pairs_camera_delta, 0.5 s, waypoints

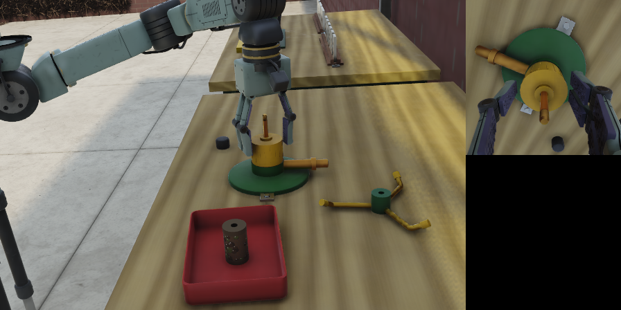R 60 -28 922, 8 91 41, -95 20 -26, 70. Base. Camera 431, -8 -91 -41

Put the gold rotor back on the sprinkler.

position x=-3 y=-71 z=-36 rotation rx=-1.5 ry=-1.4 rz=-1.5 grip=-13 | base forward=+0 left=+0 turn_left=+0.0
